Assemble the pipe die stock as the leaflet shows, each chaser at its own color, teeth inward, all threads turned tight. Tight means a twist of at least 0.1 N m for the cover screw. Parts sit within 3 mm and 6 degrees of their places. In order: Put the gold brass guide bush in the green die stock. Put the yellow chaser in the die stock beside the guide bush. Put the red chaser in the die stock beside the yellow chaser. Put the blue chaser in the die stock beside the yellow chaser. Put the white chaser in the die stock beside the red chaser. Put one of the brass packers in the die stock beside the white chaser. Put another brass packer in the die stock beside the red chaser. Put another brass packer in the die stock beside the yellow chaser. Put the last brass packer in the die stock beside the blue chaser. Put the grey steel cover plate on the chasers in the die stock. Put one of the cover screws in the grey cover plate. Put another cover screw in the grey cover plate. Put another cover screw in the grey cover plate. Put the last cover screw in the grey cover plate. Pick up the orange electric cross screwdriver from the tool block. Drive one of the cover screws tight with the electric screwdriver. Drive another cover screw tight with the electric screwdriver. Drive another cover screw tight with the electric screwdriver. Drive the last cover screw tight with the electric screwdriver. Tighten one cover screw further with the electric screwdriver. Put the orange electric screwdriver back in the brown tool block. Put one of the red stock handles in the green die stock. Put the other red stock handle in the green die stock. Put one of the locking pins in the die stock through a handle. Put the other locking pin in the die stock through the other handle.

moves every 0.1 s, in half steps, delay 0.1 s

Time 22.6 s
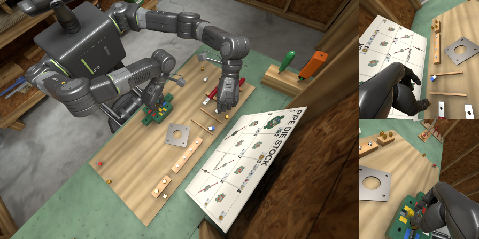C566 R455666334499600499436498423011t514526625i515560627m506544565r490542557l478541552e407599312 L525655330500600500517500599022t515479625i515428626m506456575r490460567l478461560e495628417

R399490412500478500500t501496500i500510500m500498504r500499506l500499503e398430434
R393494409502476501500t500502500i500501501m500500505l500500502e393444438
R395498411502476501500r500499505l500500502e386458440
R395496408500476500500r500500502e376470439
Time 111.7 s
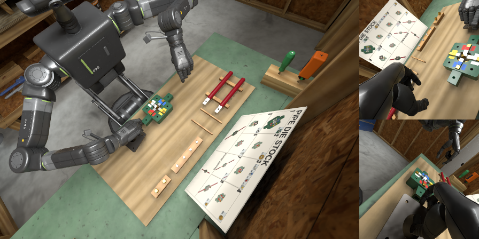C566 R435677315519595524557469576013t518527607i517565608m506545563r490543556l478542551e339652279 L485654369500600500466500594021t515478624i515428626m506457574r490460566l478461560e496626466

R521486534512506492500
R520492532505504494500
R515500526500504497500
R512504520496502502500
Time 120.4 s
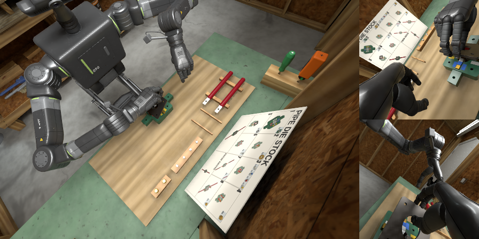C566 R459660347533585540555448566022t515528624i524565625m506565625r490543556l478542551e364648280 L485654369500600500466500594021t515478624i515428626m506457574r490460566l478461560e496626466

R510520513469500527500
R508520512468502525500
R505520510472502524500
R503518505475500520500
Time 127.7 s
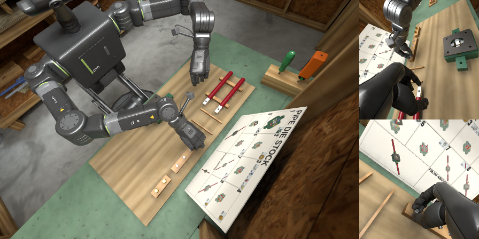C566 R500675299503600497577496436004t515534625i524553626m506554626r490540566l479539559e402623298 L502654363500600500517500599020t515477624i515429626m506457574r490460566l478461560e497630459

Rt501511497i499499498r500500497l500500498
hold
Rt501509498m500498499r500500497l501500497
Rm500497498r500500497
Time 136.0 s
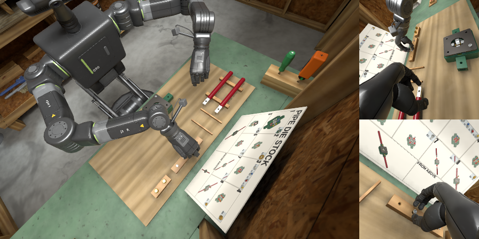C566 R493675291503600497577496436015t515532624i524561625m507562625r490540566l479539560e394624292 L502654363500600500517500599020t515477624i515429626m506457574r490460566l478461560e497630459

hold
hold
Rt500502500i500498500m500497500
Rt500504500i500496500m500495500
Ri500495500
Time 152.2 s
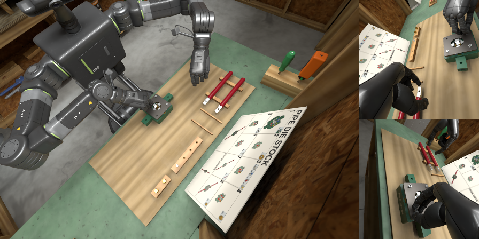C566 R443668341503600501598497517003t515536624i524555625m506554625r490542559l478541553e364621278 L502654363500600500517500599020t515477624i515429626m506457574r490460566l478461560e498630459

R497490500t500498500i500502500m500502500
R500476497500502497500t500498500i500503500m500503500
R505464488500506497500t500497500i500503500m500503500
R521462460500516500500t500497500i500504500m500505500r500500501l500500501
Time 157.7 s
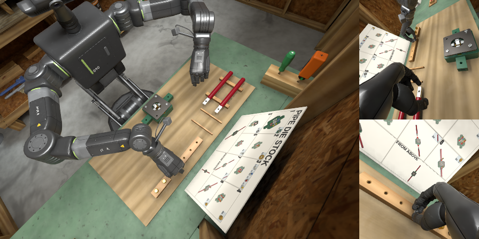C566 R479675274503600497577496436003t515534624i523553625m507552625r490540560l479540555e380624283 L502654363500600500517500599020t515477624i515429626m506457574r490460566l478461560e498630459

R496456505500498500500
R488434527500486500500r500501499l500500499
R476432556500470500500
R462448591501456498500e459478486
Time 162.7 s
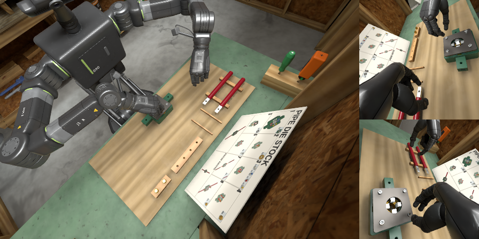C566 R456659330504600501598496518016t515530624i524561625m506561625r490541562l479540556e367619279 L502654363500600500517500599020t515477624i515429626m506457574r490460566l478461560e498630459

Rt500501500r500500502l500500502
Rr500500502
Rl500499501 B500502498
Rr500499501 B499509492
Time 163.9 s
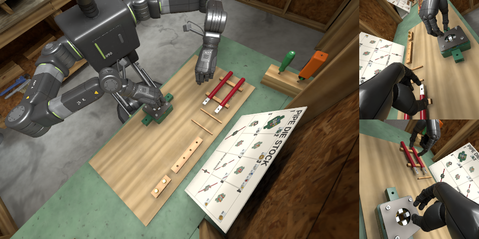C566 R458659341504600500600496496015t515532624i524562625m506562625r490540566l478539559e360619311 L510654364500600500538500592020t515477624i515429626m506457574r490460566l478461560e527630459

B492568440
B493566442
B493563445
B493557450
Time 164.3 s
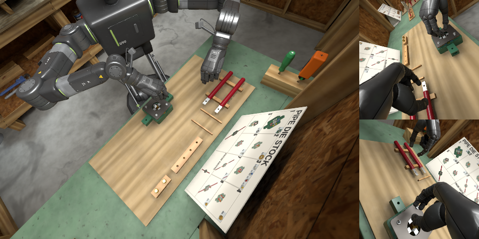C566 R461659350504600499598496479015t515532624i524562625m506562625r490540566l478539559e359619337 L517654364500600500553500585020t515477624i515429626m506457574r490460566l478461560e548630454

B493551455
B494543462
B495534470
B497523479
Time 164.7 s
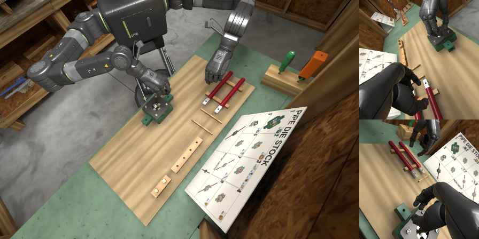C566 R465659356503600498595496468015t515532624i524562625m506562625r490540566l478539559e361619354 L521654364500600500562500578020t515477624i515429626m506457574r490460566l478461560e562630449

B498513488
hold
hold
hold
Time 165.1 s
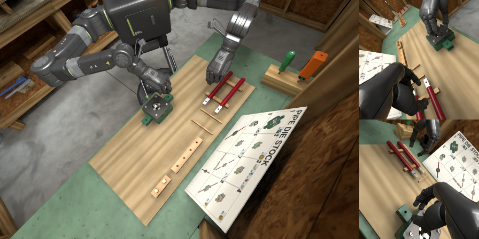C566 R464660356504600499594496466015t515532624i524562625m506562625r490540566l478539559e361619357 L521654363500600500564500577020t515477624i515429626m506457574r490460566l478461560e565630448

hold
hold
R499498502 L499498502t500501500i500498500m500500501
Lt500508501i501492501m499500510r500500503l501500501
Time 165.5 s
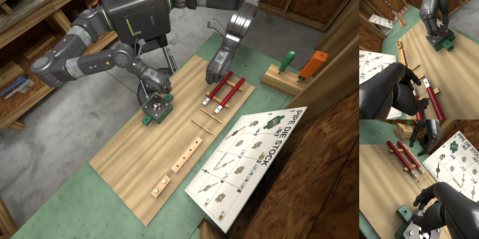C566 R465660357503600499594496466015t515532624i524562625m506562625r490540566l478539559e362619357 L521654363500600500564500577020t515477624i515429626m506457574r490460566l478461560e565630448

Lt500521502i502481502m498487534r499498526l501502514
Lt500525500i502475500m497458547r497473550l499490538
Lt500525498i504477498m498445539r495447551l493458546
Lt500517497i505484497m500457517r498437528l492438528
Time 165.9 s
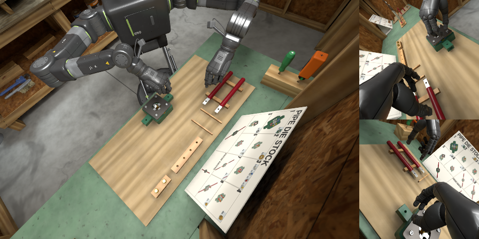C566 R464660357504600499594496466015t515532624i524562625m506562625r490540566l478539559e361619357 L521654363500600500564500577076t515502625i518403626m504421623r487437616l478451599e565630448

Lm501479502l494449506
Lm500487499l499475495
Lr501494498l501491496
Li500498499l500495497
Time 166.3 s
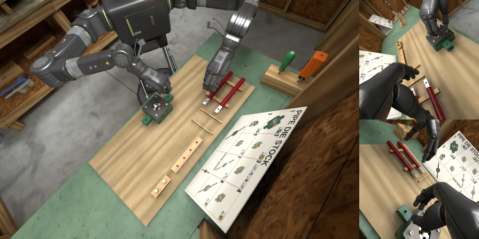C566 R464660357504600499594496466015t515532624i524562625m506562625r490540566l478539559e361619357 L521654363500600500564500577096t515512623i521396625m504395625r487395622l472400605e565630448

L499496502t500495501i500501500m500501500r500500499l500501500
R495496485500494500500 L499480502500494500500t500489501i500506500m500508500r500506500l500507503
R490494463500486500500 L500456503500484500500t500485501i500510500m500512500r500512500l500511505
R487492431500476500500 L504424501500472500500t500487500m500512500r500513500l500509503
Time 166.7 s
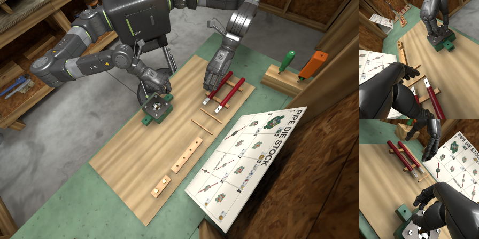C566 R464659354503600499595497470015t515532624i524562625m506562625r490540566l478539559e361619357 L521651363500600500560500580084t515502624i521404626m504401625r488400621l473408608e565629448

R486490409502468501500 L513398500500462500500t500488500i500510499m500512500r500513500l499506501
R483486388502460501500 L534384500500454500500t500494500i500510500m500511500r500511500l500503500
R480486373500454503500 L560382501500448500500t500496500i500505500m500505500r500506500
R480486373499452502500 L588410501500446500500m500499500r500504500e500452516
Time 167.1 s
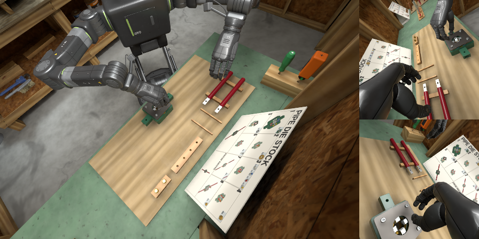C566 R461657333502600501600498494015t515532624i524562625m506562625r490540566l478539559e363623356 L527631363500600500535500594061t515491624i521415625m504415625r488415621l473414609e564620447

R483488381499456502500 L607446501501450498500t500493500i500502500m500499500
R486486393499460502500 L618478501501452498500t499500500i500501500m500501500
R487488410497466503500 L615490501498454499500t500496500i500503500m500503500
R488490424497472503500 L614496502498456499500t500503500i500501500m500503500
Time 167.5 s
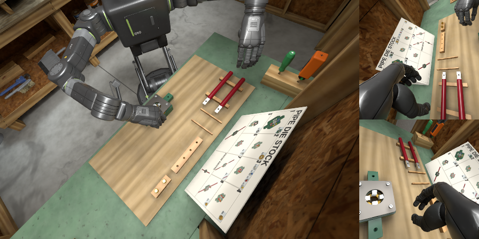C566 R458655312501600501598499521015t515532624i524562625m506562625r490540566l478539559e380624354 L549624363499600500503500600058t515488624i521416625m504415625r488416621l473414609e565616452

R488492440496478502500 L611496502500458497500t500502500
R492492451497484500500 L613498499500456497500
R492494467497488500500 L618498501500454497500t500501500
R493496484 L626498500500450500500e495488496
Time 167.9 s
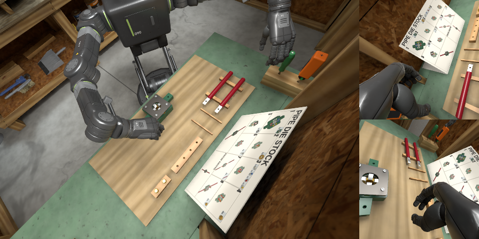C566 R457654302501600501594499533015t515532624i524562625m506562625r490540566l478539559e398620356 L571624363500600500474500597058t515490624i521417625m504416625r488416621l473414609e565616453

L636498500500446500500
R494498500499500502500 L640496499500444497500
L636498498500446497500
L622500499500452497500
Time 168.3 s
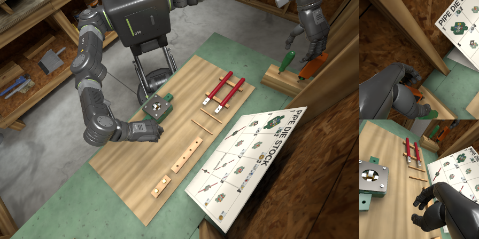C566 R457654301500600500594500534015t515532624i524562625m506562625r490540566l478539559e402618357 L598624363499600500442499581058t515490624i521417625m504416625r488416621l473414609e563612448

L601500499500460497500
L572502498500470497500
L547504501500480497500
L523502501500490497500
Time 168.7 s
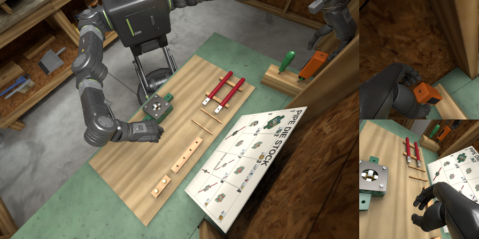C566 R457654301500600500594500534015t515532624i524562625m506562625r490540566l478539559e402618357 L614625363499600500425499567058t515490624i521417625m504416625r488416621l473414609e559609440

hold
hold
hold
hold
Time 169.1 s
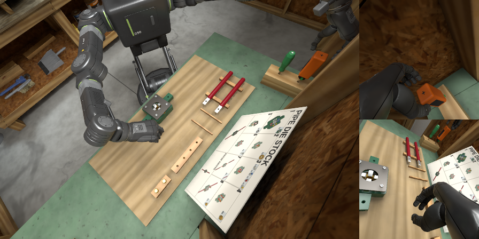C566 R457654301500600500594500534015t515532624i524562625m506562625r490540566l478539559e402618357 L616625363500600500424500565058t515490624i521417625m504416625r488416621l473414609e559609439

hold
hold
R494498508 L496496499
hold
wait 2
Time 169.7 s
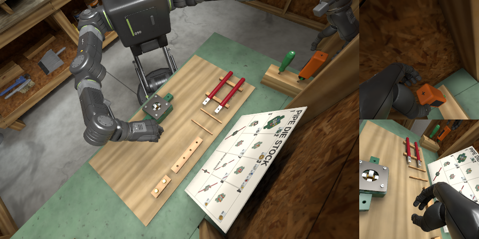C566 R456654301500600500594500534015t515532624i524562625m506562625r490540566l478539559e400619356 L616625362500600500424500566058t515490624i521417625m504416625r488416621l473414609e558608439

hold
L496500502498494499500t500497500i500503500m500504500r500504500l500504500
L495508503498488499500t500496500i500502500m500501500
L495538503500486500500t500498500i500502500m500502500r500502500l500501500
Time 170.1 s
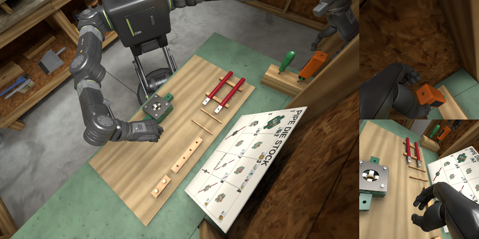C566 R457654301500600500594500534015t515532624i524562625m506562625r490540566l478539559e400619356 L615626362501600500422501563054t515488624i521419625m504418625r488419621l473417609e559609440

L497568503500488500500t500497500i500502500m500501500r500501500l499500500e519536521
L499586502t500493500i500504500m500503500l499500500e520542525
L497582503t500498500i500501500m500501500l500501500
L496564502t500502500
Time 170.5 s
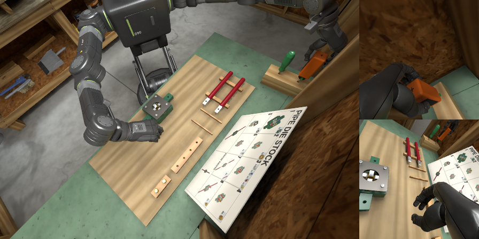C566 R457654301500600500594500534015t515532624i524562625m506562625r490540566l478539559e400619356 L615641362501600500419500559047t515483624i521422625m504420625r488420621l472418609e563616445

R496500505 L495548503
L496524502i500499500
Lt500501500
hold
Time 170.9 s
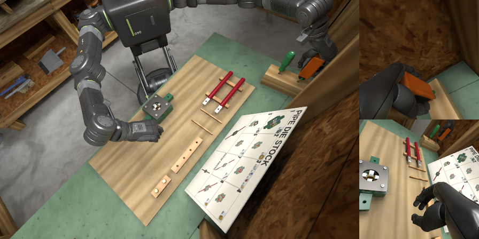C566 R457654301500600500594500534015t515532624i524562625m506562625r490540566l478539559e400619356 L615647362500600500419500559051t515486624i521420625m504420625r488420621l472418609e564620447

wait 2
Lt500497500i500503500m500503500r500503500l500502500
Lt500491500i500508500m500509500r500508500l500508500
Lt500488500i500512500m500512500r500512500l500511500
Lt500489500i500511500m500511500r500511500l500511500
Lt500494499i500503499m500501499r500503500l500503500
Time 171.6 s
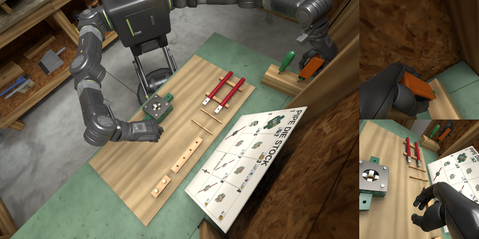C566 R457654301500600500594500534015t515532624i524562625m506562625r490540566l478539559e400619356 L615647362501600500419501559039t515480625i521427626m504427626r488429622l472427609e564620447

L496498502t502478494i499511497m500504497r500503499
Lt503463486i499519494m501508496
Lt504461484i499521493m501511496r500505499
Lt503460484i500525493m501514496l500502500
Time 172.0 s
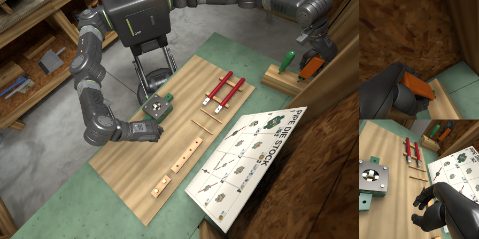C566 R457654301500600500594500534015t515532624i524562625m506562625r490540566l478539559e400619356 L615647362501600500419501559036t516478624i521427625m504426625r487430622l472428609e564620447

Ll500504500
Lr501506499
Lm500514496
hold
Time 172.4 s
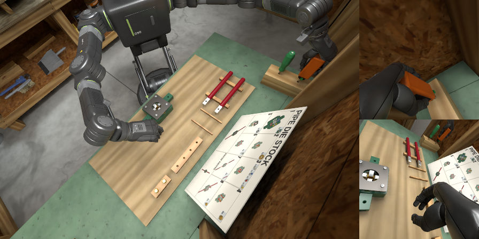C566 R457654301500600500594500534015t515532624i524562625m506562625r490540566l478539559e400619356 L615647362500600500419500559036t516478624i522427626m504427625r487431622l472432609e564620447

hold
L497474503
L497446503
L497406500
L487386500
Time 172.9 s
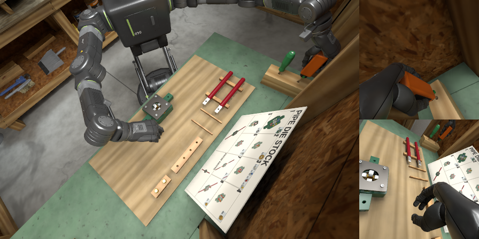C566 R457654301500600500594500534015t515532624i524562625m506562625r490540566l478539559e400619356 L616640362500600500419500559036t516478624i522427626m504427625r487431622l472432609e563616444

L449396496500508500500
L404422489500516500500e496472505
L370458486500522500500e509494521
L357478486500524500500e509502523
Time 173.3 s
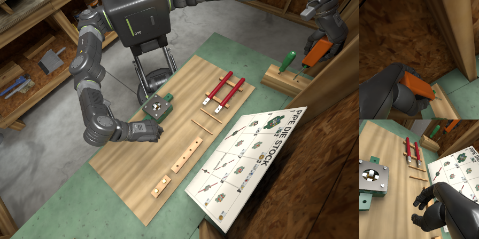C566 R457654301500600500594500534015t515532624i524562625m506562625r490540566l478539559e399619356 L601624360500600499424501565036t516478624i522427626m504427625r487431622l472432609e561610445

L353494485500524500500
L351496484500524500500
L351500484502522501500
L350498482502522501500e491498479
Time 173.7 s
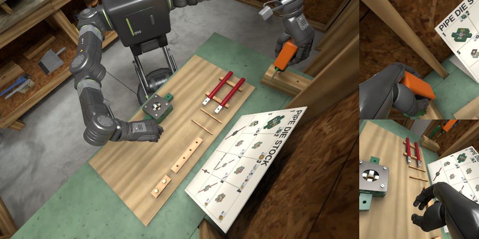C566 R457654301500600500594500534015t515532624i524562625m506562625r490540566l478539559e400619356 L574624357501600499435501576036t516478624i522427626m504427625r487431622l472432609e562612446

L348498481502524501500e486492470
L351496484502524501500e483490467
L350494482502524501500e477488456
L350494485500524500500
